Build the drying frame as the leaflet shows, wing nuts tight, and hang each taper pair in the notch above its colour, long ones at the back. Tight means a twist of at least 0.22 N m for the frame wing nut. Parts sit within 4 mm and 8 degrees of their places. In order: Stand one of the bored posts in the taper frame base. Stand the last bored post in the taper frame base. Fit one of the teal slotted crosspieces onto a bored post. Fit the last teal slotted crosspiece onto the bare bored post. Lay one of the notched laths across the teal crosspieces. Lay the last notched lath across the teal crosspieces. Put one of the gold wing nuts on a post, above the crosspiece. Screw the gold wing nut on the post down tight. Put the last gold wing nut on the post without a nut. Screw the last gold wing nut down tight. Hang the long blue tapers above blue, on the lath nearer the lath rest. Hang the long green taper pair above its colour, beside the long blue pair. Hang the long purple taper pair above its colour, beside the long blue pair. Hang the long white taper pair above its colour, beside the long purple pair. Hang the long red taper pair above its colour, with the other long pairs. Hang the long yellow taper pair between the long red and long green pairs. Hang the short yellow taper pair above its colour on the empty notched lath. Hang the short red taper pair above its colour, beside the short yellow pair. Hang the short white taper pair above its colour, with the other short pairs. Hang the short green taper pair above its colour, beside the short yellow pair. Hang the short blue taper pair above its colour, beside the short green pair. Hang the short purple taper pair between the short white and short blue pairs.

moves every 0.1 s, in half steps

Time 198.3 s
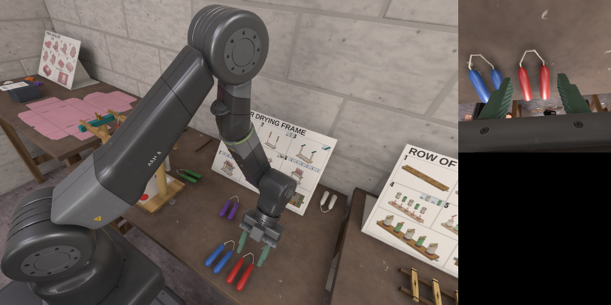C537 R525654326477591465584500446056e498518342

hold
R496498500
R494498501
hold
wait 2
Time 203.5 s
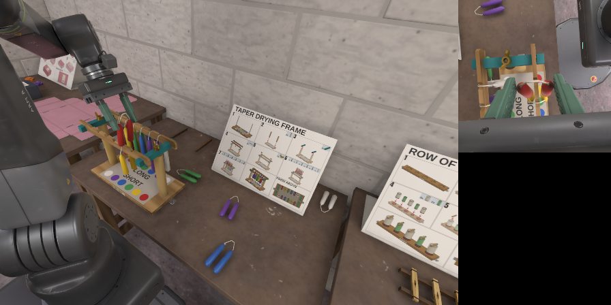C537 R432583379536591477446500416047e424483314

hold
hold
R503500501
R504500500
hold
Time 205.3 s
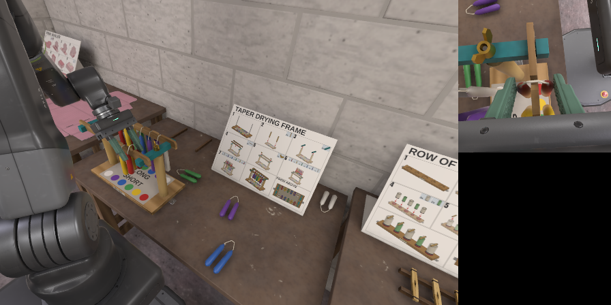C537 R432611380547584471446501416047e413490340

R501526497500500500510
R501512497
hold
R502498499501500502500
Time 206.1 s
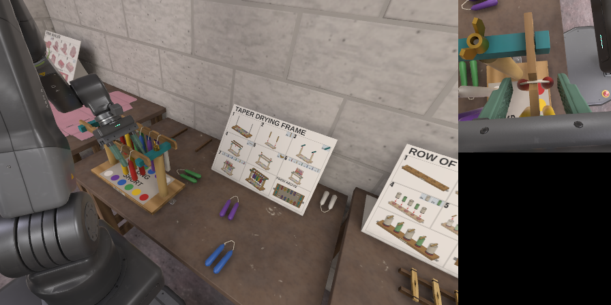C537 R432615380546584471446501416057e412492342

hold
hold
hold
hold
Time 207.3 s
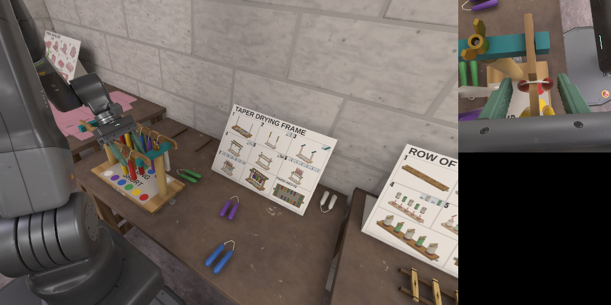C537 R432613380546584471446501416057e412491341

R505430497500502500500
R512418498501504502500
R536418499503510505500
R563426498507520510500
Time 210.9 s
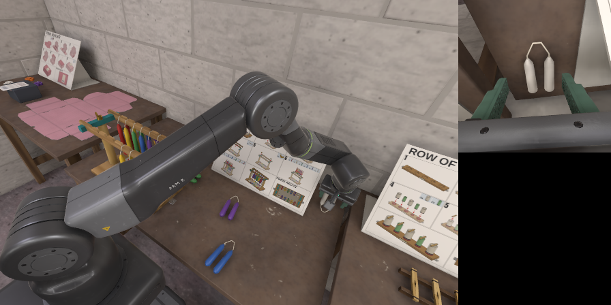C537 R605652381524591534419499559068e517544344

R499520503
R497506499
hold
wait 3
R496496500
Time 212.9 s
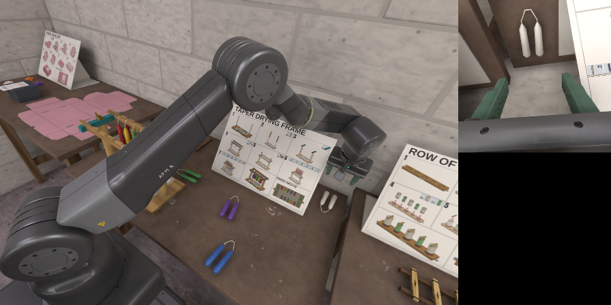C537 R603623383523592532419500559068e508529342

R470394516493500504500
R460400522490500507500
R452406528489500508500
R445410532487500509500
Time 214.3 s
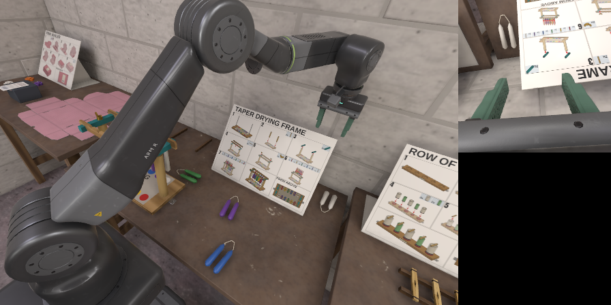C537 R584584395512598517419500559068e493516346

B500480500
B500466500
B500454501
B501446501
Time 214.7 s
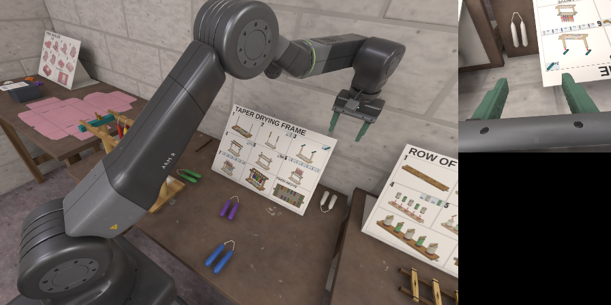C537 R595583388513598517419500559068e504516339

B501442501
B500442500
B500445500
B500452501
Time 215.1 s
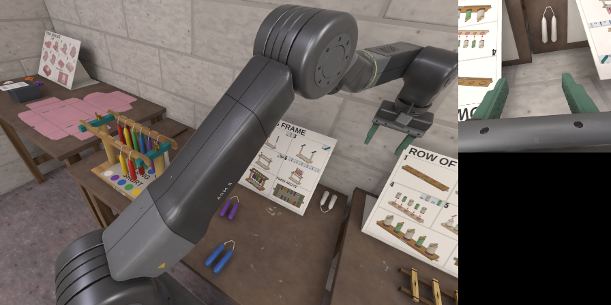C537 R617584374512598517419500559068e526516326

B500463501
B500476500
B500489500
hold
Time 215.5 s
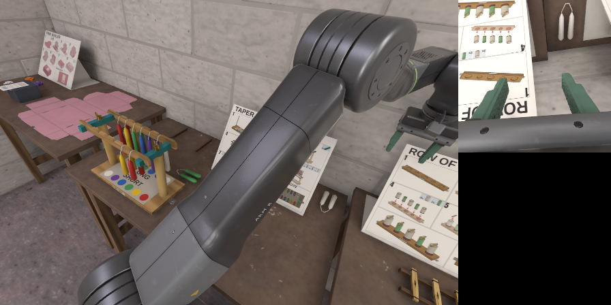C537 R627584368512598517419500559068e535515320

hold
hold
hold
hold
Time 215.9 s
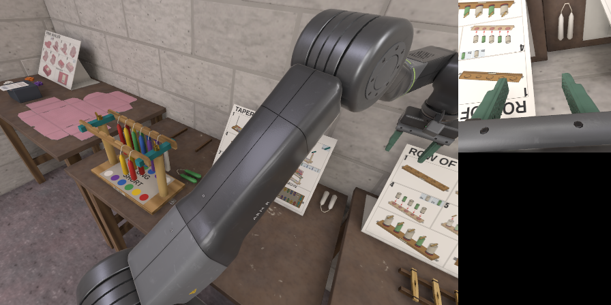C537 R627584368512598517419500559068e535516320

hold
hold
R484516509
R471536518
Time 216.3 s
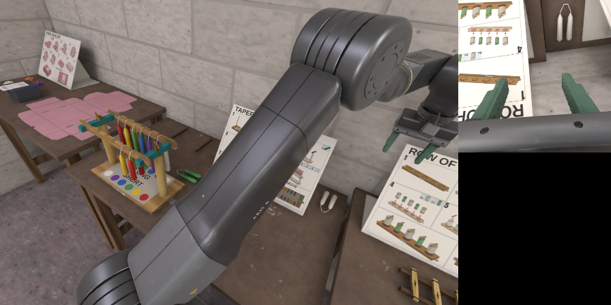C537 R626585369512598517419500559068e535515320

R458560527
R452582533
R454600532
R460610526
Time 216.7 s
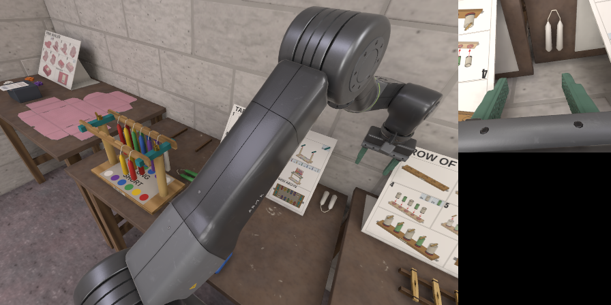C537 R616606376512598517419500559068e532515324

R466616521
R471618518
R475618513
R475618513
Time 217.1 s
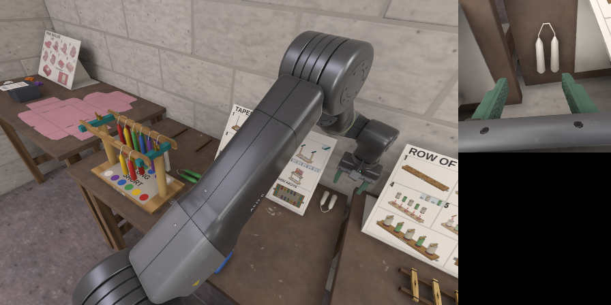C537 R611630380512598517419500559068e535523331

R476612515
R480600513500498500500
R484574509
R488548504
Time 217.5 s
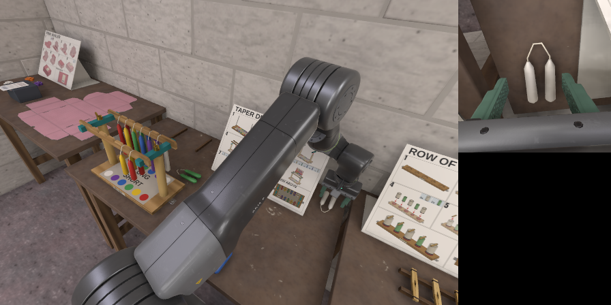C537 R606653383512598517418500558068e538533338

R492522502
hold
hold
hold
R500516500
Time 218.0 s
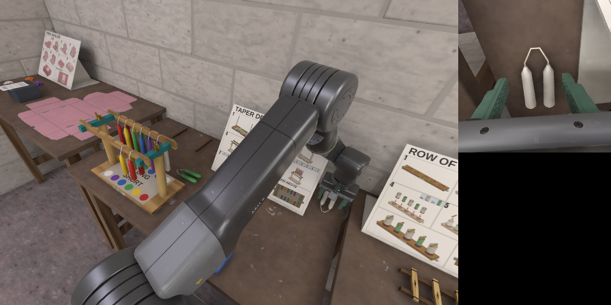C537 R606655383512598517418500558068e539535339

R501534502
R501536502
R501522502
R498510501
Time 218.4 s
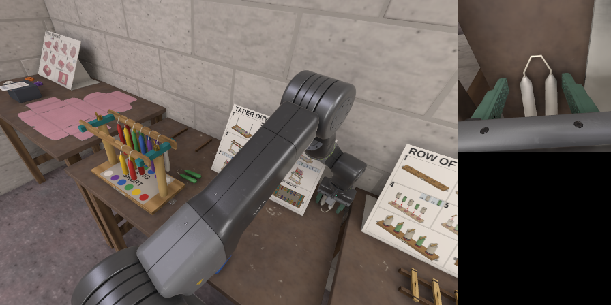C537 R606661384512598517418500558068e541540341

hold
hold
R499498498500500500477
hold
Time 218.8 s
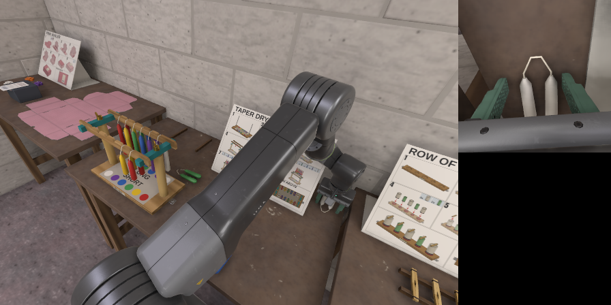C537 R606662384512598517418500558068e541540341

hold
hold
hold
hold
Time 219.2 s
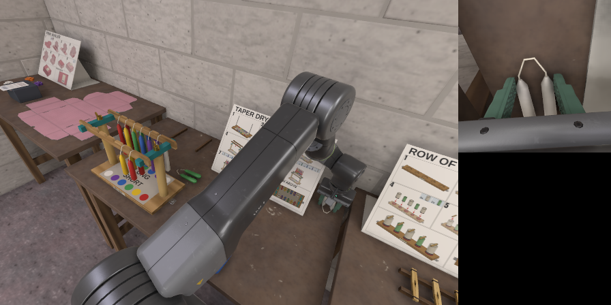C537 R606662384512598517418500558047e541540341

hold
hold
R496476497
R495450496
R495420496
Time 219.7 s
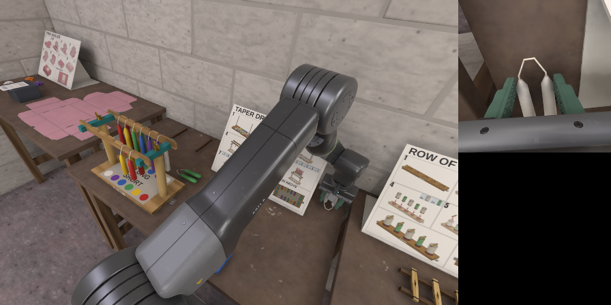C537 R606655383512598517418500558047e539537340

R496400497
R497384499
R497378499
R496376500
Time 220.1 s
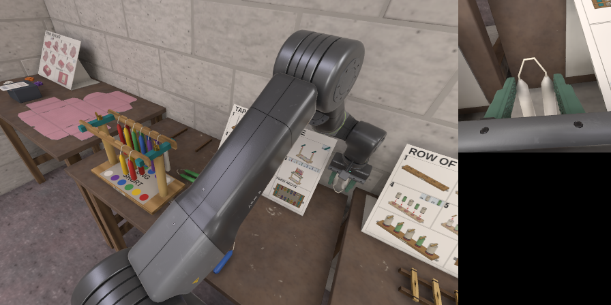C537 R606630383512598517419500558047e533523333

R494376501498498501500
R489378501498494501500
R485378501500492500500
R483380502498492501500
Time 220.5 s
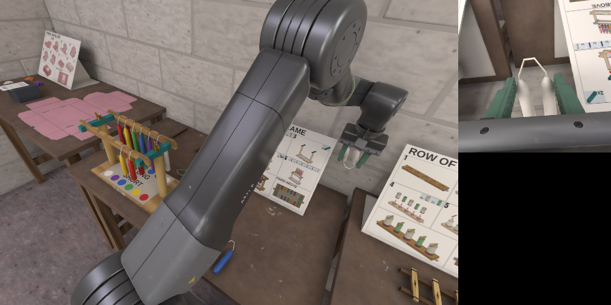C537 R603602384511598517416500554047e525512327

R480386501498490501500
R466404505496478502500
R445424507495466503500
R423454512495456503500
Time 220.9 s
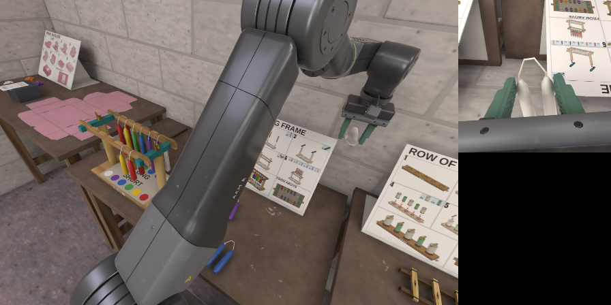C537 R594583385506599516407500536047e518506323

R406478515492450502500
R390490516491446500500
R380494517491442500500
R377494516491438500500
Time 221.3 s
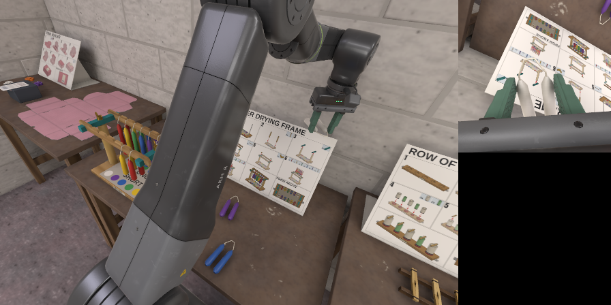C537 R570581389500599510400501494047e506499321

R381496516490436499500
R384496517490436499500
R384496517491436496500
R383496515491436496500
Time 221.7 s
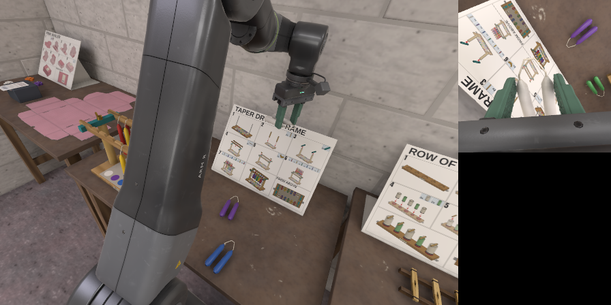C537 R544581393500600503416502447047e494495320

R383496515491436496500
R384498517493438495500
R387496518494438494500
R387496518496436493500
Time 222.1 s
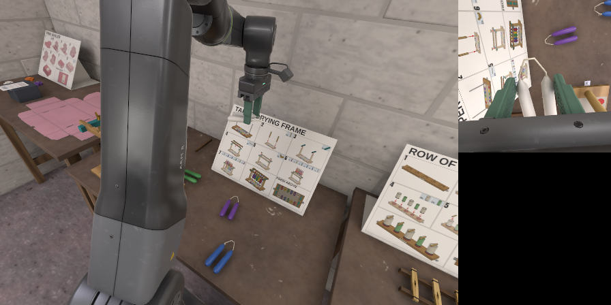C537 R518580398505600498451501413047e482492318

R387496518496436493500
R387496518498436492500
R388496520499436489500
R386496520500436491500
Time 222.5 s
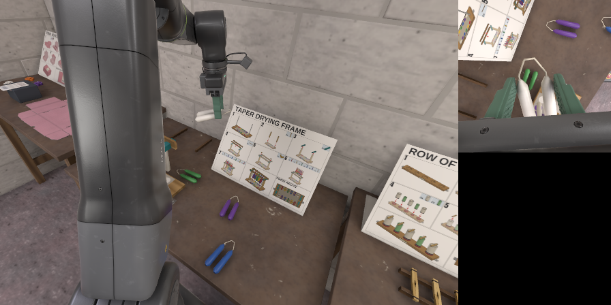C537 R493580402513599501499501400047e472491316

R386496520500436491500
R388494520502436492500
R386496520503436494500
R387496522505436493500
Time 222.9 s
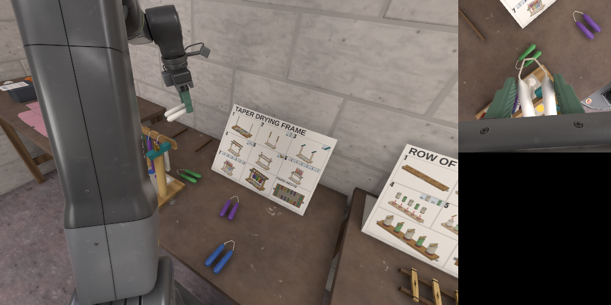C537 R471579407517598509542501409047e463491315

R385496523505436493500
R384496521506436494500
R384496521508436493500
R385496523509436495500
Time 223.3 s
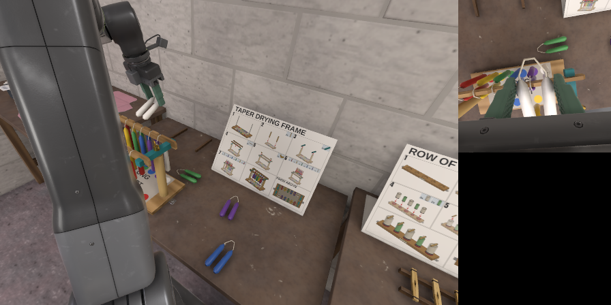C537 R441579413515596523584500445047e454492315

R383496522508436498500
R383494522509436500500
R381494523512436501500
R381496523512436501500
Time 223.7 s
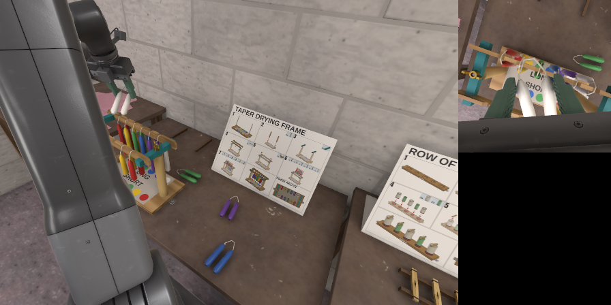C537 R414578419502594535600500492047e446494316

R382496521510436501500
R381496519510436501500
R379494520511436503500
R379494520510436506500
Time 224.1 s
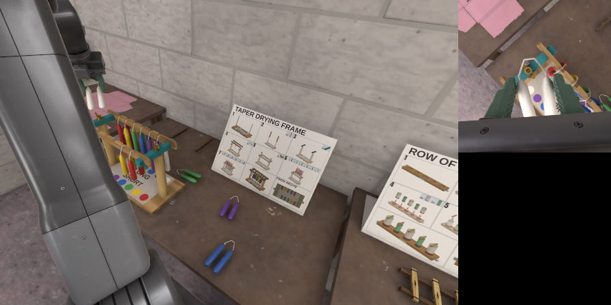C537 R387577423483591538591500541047e438498320

R390496519507440505500
R433498511505462504500
R480498501
hold
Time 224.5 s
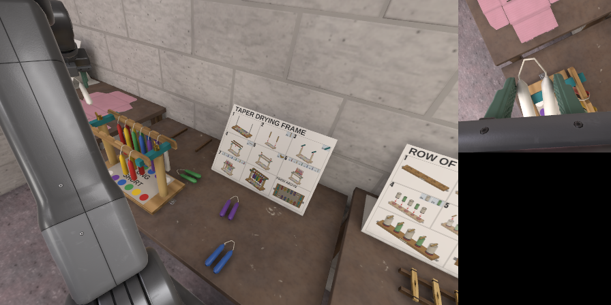C537 R375577425473589536580500560047e433502324

R504496500
hold
R496500500501496502500
R462500505504478503500
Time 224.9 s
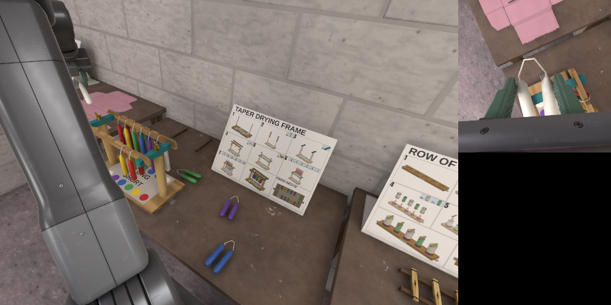C537 R373577426471589535578500563047e433502325

R425506509505460504500
R421528509505458504500
R438548506505466504500
R469558496502478504500
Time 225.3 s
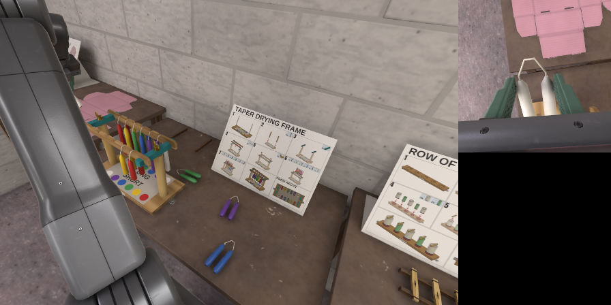C537 R359583428460587529559500581047e426510331

R496562488501488502500
R517556484501494502500
R526550481
R531530481
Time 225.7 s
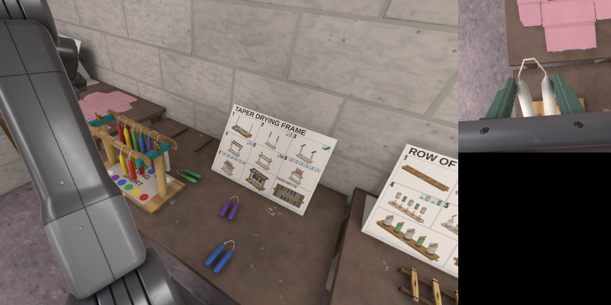C537 R361597424458587527554500584047e426511332

R533512480
R535492477
R537482476
R533478478
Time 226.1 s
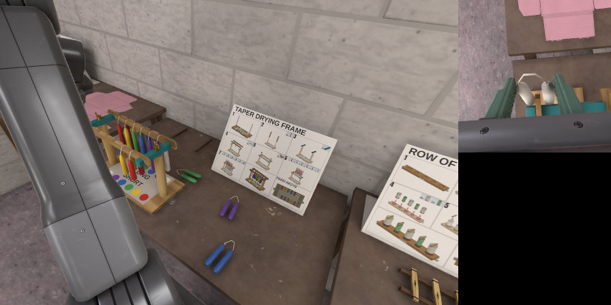C537 R369595420458586527554500584047e431506329

R529480482
R515466490
R505450497
R509452495
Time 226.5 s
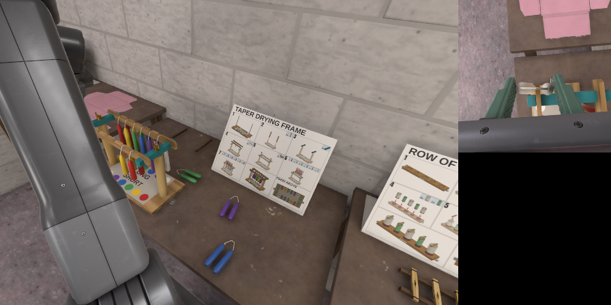C537 R371587418458587527554500584047e434502325

R520464487
R542480473
R559494462
R556500465
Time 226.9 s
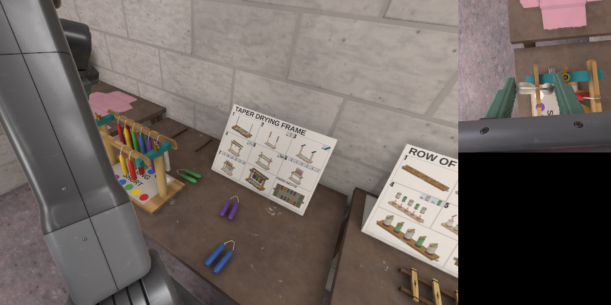C537 R381584412458587527554500584047e440497319

R542500473
R522500486
hold
hold
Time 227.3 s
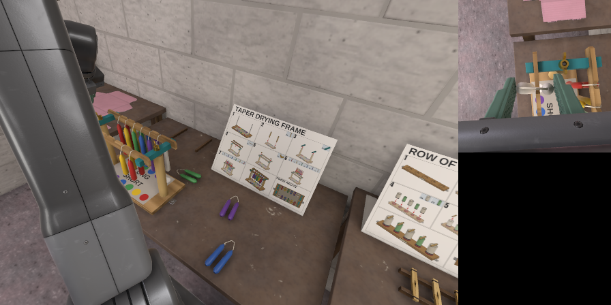C537 R385584409458587527554500584047e444494316

hold
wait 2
R504500498
R505500497
hold
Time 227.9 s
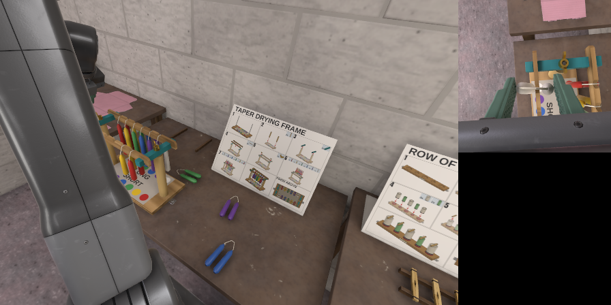C537 R385584409458587527554500584047e444494316

hold
hold
R504494498496490505500
R505494497492480511500
R505506497494484510500
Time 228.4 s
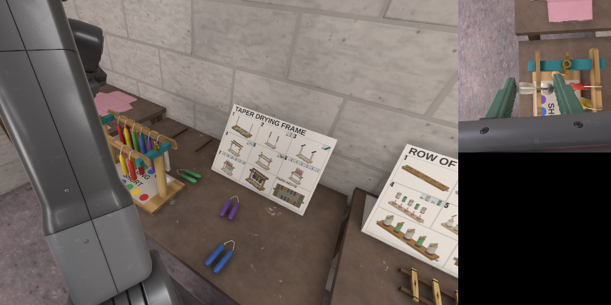C537 R386584409453586521547504588047e445495318

R501522497496492505500
R501548497
R502572499
R502586499
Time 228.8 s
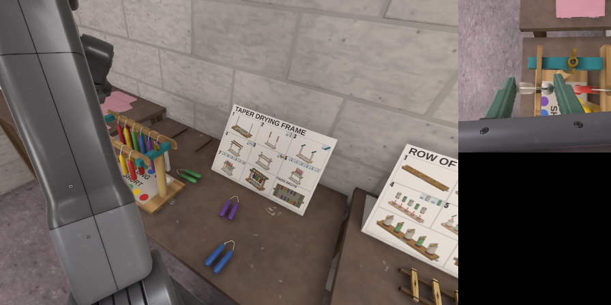C537 R386594409450585518544507590047e443498323

R503590496
R501578497501500502500
R502560499
R504540498
